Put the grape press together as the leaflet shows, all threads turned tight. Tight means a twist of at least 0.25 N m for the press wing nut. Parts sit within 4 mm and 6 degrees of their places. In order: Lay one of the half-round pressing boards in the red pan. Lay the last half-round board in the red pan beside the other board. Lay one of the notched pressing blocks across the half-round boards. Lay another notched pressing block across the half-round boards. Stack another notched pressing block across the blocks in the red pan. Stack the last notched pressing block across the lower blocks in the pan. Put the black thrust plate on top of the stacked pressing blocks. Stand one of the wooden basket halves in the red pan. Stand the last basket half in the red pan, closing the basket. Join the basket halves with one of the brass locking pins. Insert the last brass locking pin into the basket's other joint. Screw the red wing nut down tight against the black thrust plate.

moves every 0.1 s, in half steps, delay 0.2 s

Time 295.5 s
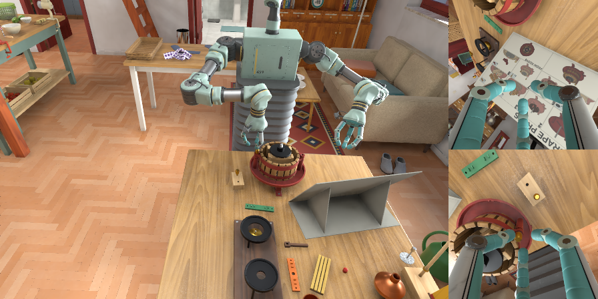C537 R538683501500600500457500590031t500476646i521512646m480512647e472629518 L632668485466576445540565565030t500523646i520488647m480488646e692649569

R438612477
R458608486500508500500
R475590494
R486568499
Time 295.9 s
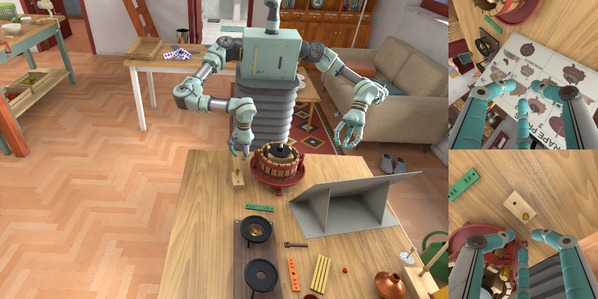C537 R526697496501600501465499594031t500476646i521512646m480512647e462639525 L631668485466576445540565565030t500523646i520488647m480488646e692649569

R492540500
R496520501
hold
hold
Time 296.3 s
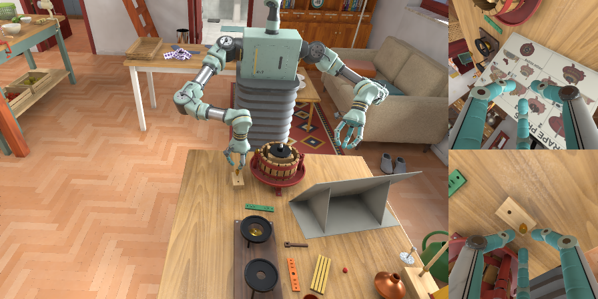C537 R524708495500600501466499594031t500476646i521512646m480512647e462647529 L632668485466576445540565565030t500523646i520488647m480488646e692649569

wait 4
R500498502
hold
hold
R498518501498498501500
R498538501
R498550501
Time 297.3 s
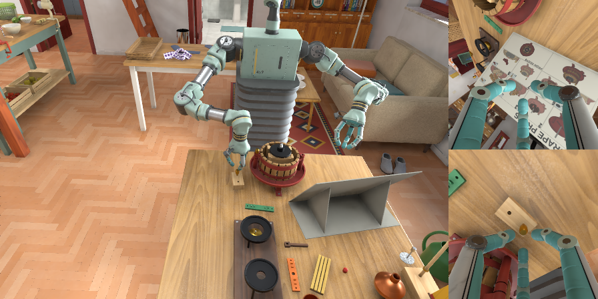C537 R524708495501600500466500594031t500476646i521512646m480512647e462648530 L632668485466576445540565565030t500523646i520488647m480488646e692649569

R498548501
R498532501
R500518502
hold
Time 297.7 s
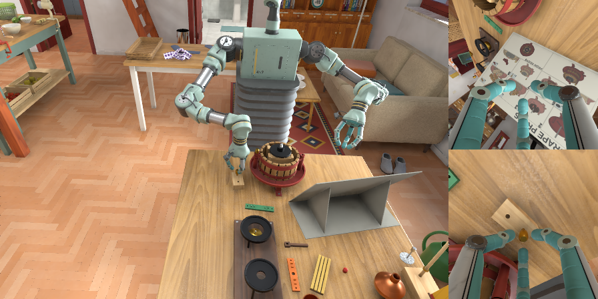C537 R523715495500600500466500594031t500476646i521512646m480512647e463652531 L632668485466576445540565565030t500523646i520488647m480488646e692649569

hold
hold
hold
Rt500504500i496498500m504498500
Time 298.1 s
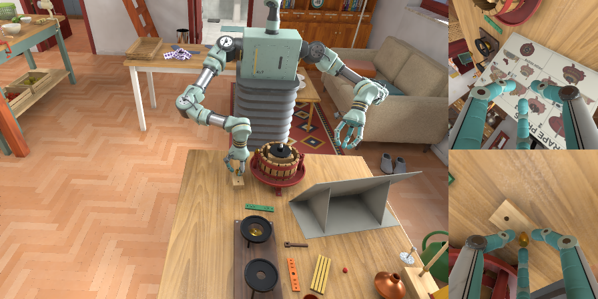C537 R524717495500600500466500594031t500476646i521512646m480512647e464654532 L632668485466576445540565565030t500523646i520488647m480488646e692649569

hold
Rt500504500i496498500m504498500
Rt500504500i496498500m504497500
Rt500504500i496498500m504497500
Rt500504500i496498500m504497500
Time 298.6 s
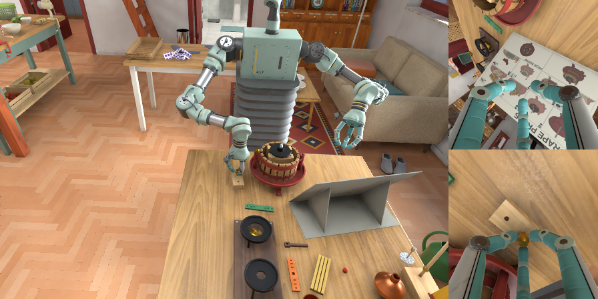C537 R524717495500600500466500594023t500481646i517510647m483510647e464654532 L632668485466576445540565565030t500523646i520488647m480488646e692649569

Rt500504500i496497500m505498500
Rt500504500i495497500m505498500
Rt500503499i495497498m505498498
Rt500508496i488494493m512493493
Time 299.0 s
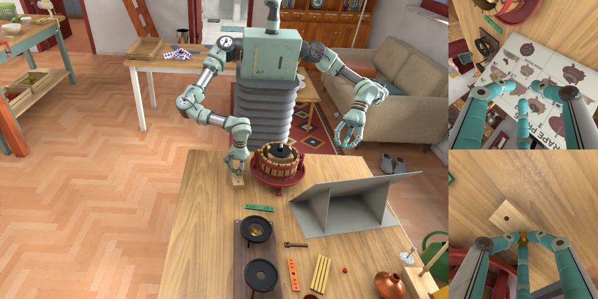C537 R524717495500600500466500594015t500485647i514508647m487507647e464654532 L632668485466576445540565565030t500523646i520488647m480488646e692649569

Rt500513492i482490487m518490487
Rt500514492i481490487m519489487
Rm518490488
Ri483490489
hold
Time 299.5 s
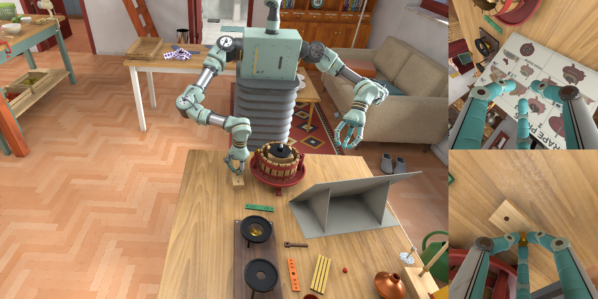C537 R524717495500600500466500594012t500486646i512507646m488506646e464654532 L632668485466576445540565565030t500523646i520488647m480488646e692649569

hold
R500476502
R500454502e496480491
R502428500
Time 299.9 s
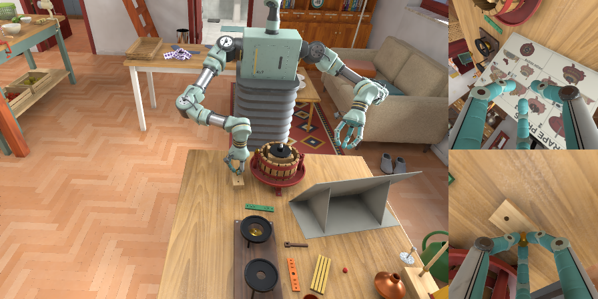C537 R524717495500600500466500594012t500486646i512507646m488506646e464654532 L632668485466576445540565565030t500523646i520488647m480488646e692649569

R506410499
R517388496500504500500
R530374493500510500500
R550366489500518500500
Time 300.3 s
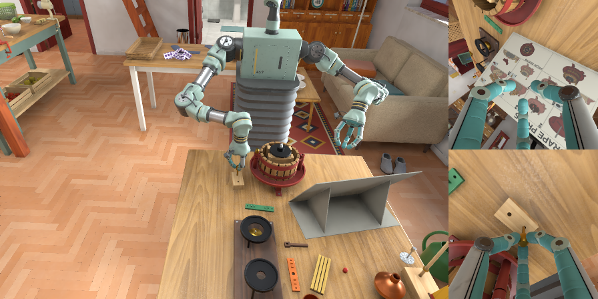C537 R524709495500600499466501594012t500486646i512507646m488506646e463649530 L632668485466576445540565565030t500523646i520488647m480488646e692649569

R569368487500526500500
R589380488500534500500
R606394488500540500500
R619412491500544500500
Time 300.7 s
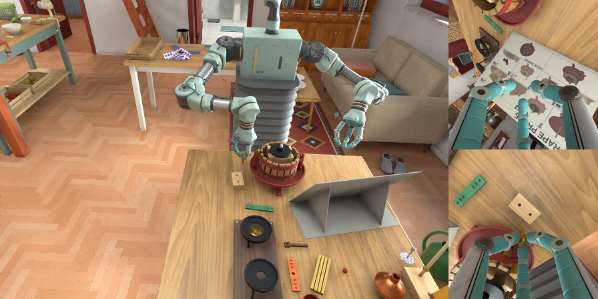C537 R530690493500600499473501596012t500486646i512507646m488506646e466635522 L632668485466576445540565565030t500523646i520488647m480488646e692649569

R629428493500548500500e620432454
R634446498498548500500
R635462501498548500500
R634478506499548498500
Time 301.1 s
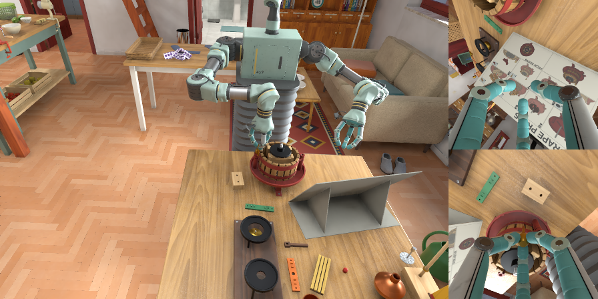C537 R548676491499600499494501600012t500486646i512507646m488506646e481620514 L632668485466576445540565565030t500523646i520488647m480488646e692649569

R631490510499548498500
R628502515499546498500
R623510520498544500500
R615518529498542500500
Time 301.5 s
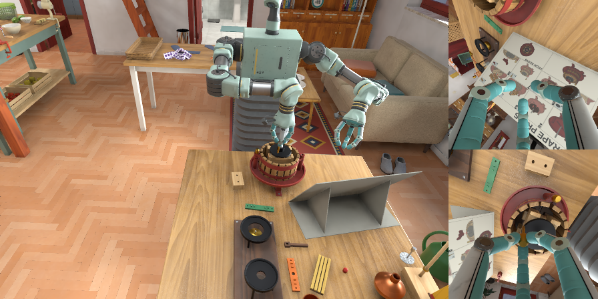C537 R569671491499600499520501598012t500486646i512507646m488506646e501614510 L632668485466576445540565565030t500523646i520488647m480488646e692649569

R605524535498538500500
R589530541499532498500
R573534548499524498500
R551532547499516498500
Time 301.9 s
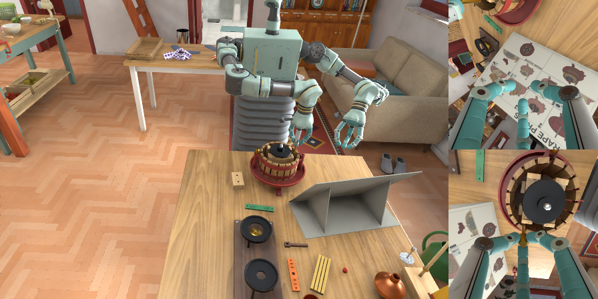C537 R587674495499600499542502591012t500486646i512507646m488506646e519613511 L632668485466576445540565565030t500523646i520488647m480488646e692649569

R533528543
R518516531
hold
hold
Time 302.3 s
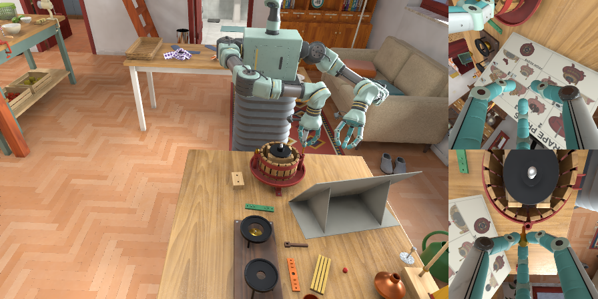C537 R597679501499600498552502586012t500486646i512507646m488506646e527615513 L632668485466576445540565565030t500523646i520488647m480488646e692649569

hold
hold
R497508503
R497518503502500500500
R495528503
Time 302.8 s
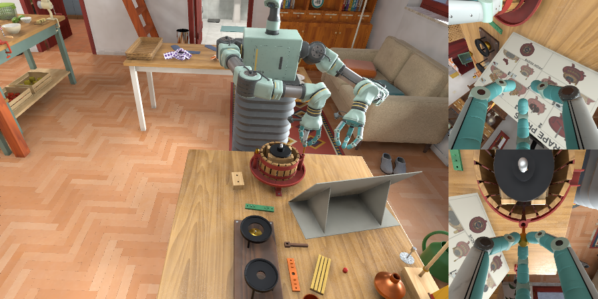C537 R598681504500600498552502585012t500486646i512507646m488506646e529616513 L632668485466576445540565565030t500523646i520488647m480488646e692649569

R497532503
R497534503
R498534501
R497532503
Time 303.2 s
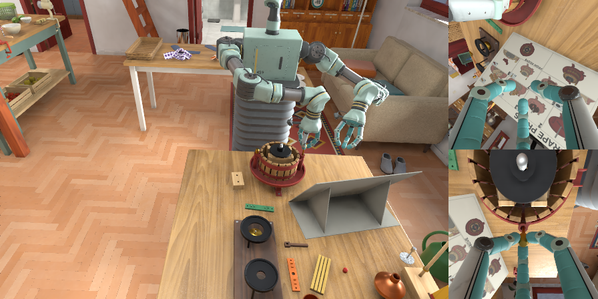C537 R598685504499600499552501585012t500486646i512507646m488506646e529619513 L632668485466576445540565565030t500523646i520488647m480488646e692649569

R497530503
R498526501
R498522501
Ri483491489m517489488
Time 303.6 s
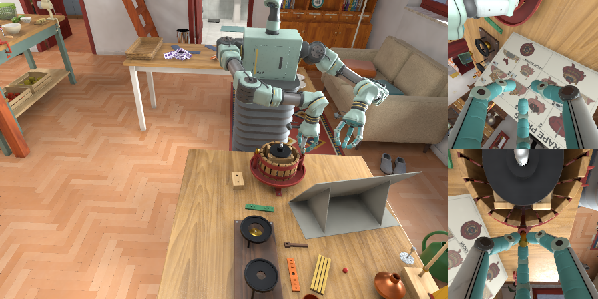C537 R598690504500600499552501585012t500486646i512507646m488506646e529623513 L632668485466576445540565565030t500523646i520488647m480488646e692649569

hold
hold
hold
Rt500510495i487493493m513492492
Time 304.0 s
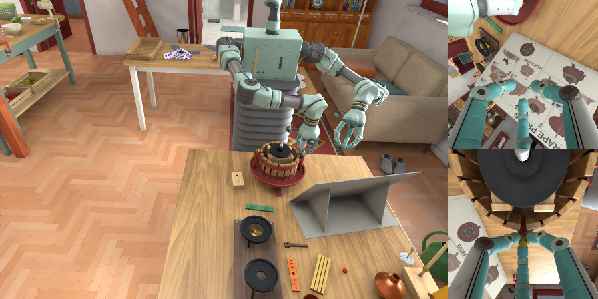C537 R598693504499600499552501585012t500486646i512507646m488506646e529625514 L632668485466576445540565565030t500523646i520488647m480488646e692649569

Rt500503499i495497498m505497498
Rt500499500i501500500m499500500
Rt500498500i502501500m498501500
Rt500497500i503502500m498502500
Rm498501500
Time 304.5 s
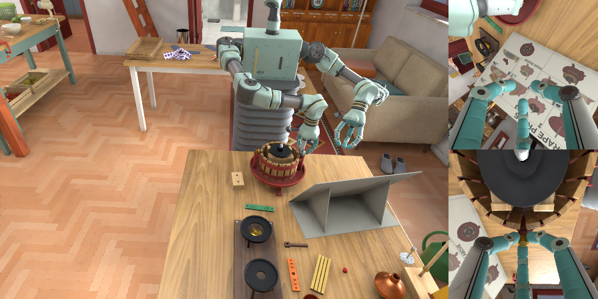C537 R598693504500600499552501585015t500484646i513508646m487507647e529625514 L632668485466576445540565565030t500523646i520488647m480488646e692649569

hold
Rt500499500i501501500m498502500
Rt500499500i501501500
Rt500499500
Rt500499500m499501500
Ri501500500
Rt500499500
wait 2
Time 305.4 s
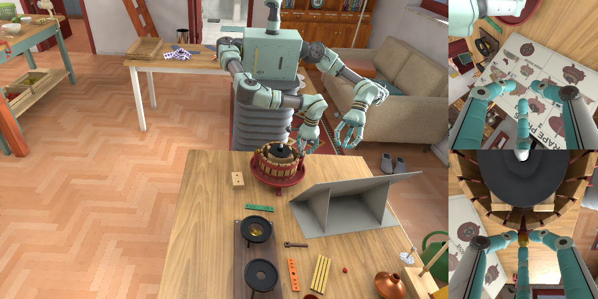C537 R598693504500600499552501585023t500480646i517510646m483510647e529625514 L632668485466576445540565565030t500523646i520488647m480488646e692649569

R499472504 L518490504508494500500t500509500i508496499m493496500
R495444503498502500500 L537488507519486498500t500511500i510495499m491495500
R475414500496512499500e474442488 L568500510535476498500
R448400496493524496500e441428482 L588522512546466494500
R415404495488544491500e402424479 L604548512553460492500
R389414493485558486500e375424483 L610568513556456490500e506472493
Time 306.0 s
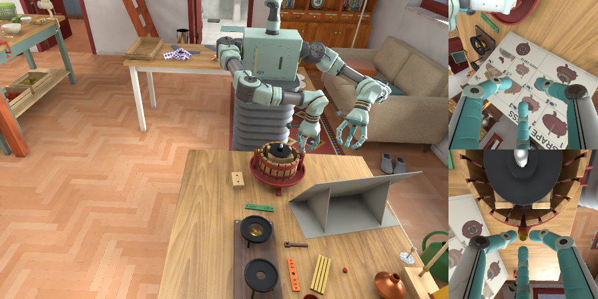C537 R598687504500600498553502585024t500480646i517510646m483510647e528621513 L636668486469580449537559572048t500533646i528484646m473484646e694645568

R371430491484570482500e356432491 L610584513554456488500e496490483
R363442491482574479500e348444502 L606596514550456487500e490508481
R358452492485576478500 L602604513545458484500
R358456492485576476500 L596610512541460483500
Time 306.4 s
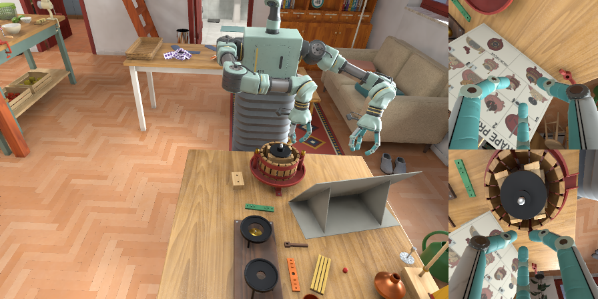C537 R584673502504599490573503568024t500480646i517510646m483510647e511609510 L653677488481593469520535592051t500534646i529483646m471483646e695639567

R356464491488576473500 L586618512535464483500
R354468491488576471500 L576622509530468484500
R353474488489574469500 L560616508522476487500
R353476488489574467500e340510572 L546606506515482489500
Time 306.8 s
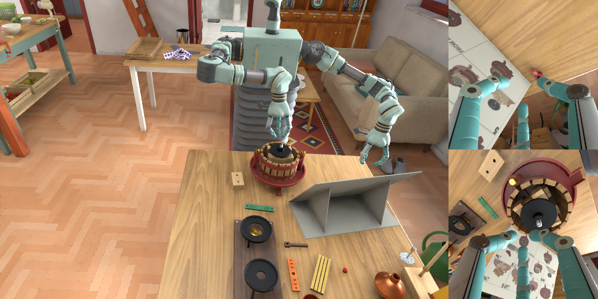C537 R562667499511597479594497533024t500480646i517510646m483510647e486602512 L669694490493599489501511599051t500534646i529483646m471483646e693642564

R353480488490572465500e341526584 L529586507508490492500
R351482486493572461500 L519566506
R350486482493572459500 L509538504
R347490477493570457500
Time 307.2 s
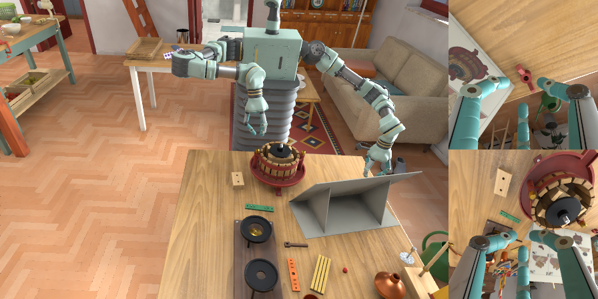C537 R540663496517593468598480496024t500480646i517510646m483510647e460602522 L677712491499600499490501600051t500534646i529483646m471483646e689649562

R347496479494568455500 L501504502500500500500
R346500483496566454500
R348506491497566452500
R351510498497562452500
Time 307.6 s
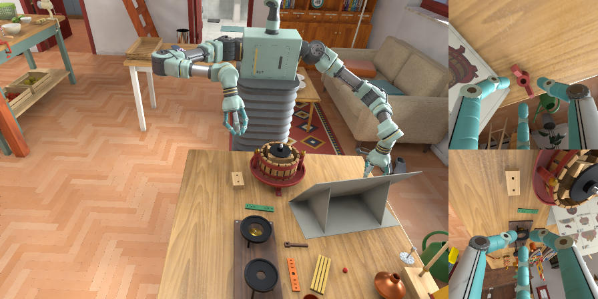C537 R518661492523587457583459462024t500480646i517510646m483510647e437608540 L679717492500600500490500599051t500534646i529483646m471483646e688651562

R362518501498556456500
R379524501498546463500
R406528499500530473500
R433530497499518485500
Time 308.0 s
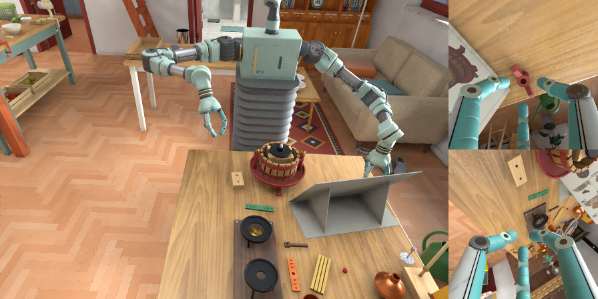C537 R495663490529580448553441439024t500480646i517510646m483510647e422614564 L679717492500600500490500599051t500534646i529483646m471483646e687651562

R462522497
hold
hold
R497498503500500500500
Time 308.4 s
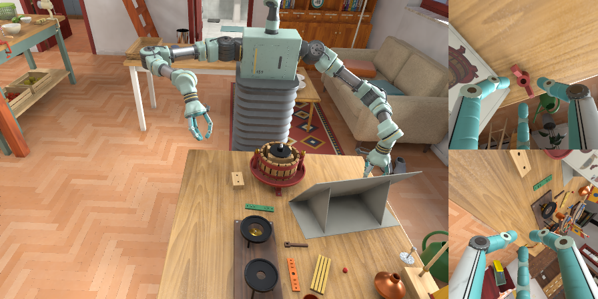C537 R483667489530577444537436433024t500480646i517510646m483510647e418616575 L679717492500600500490500599051t500534646i529483646m471483646e687651561

hold
hold
R500498502
L500500502
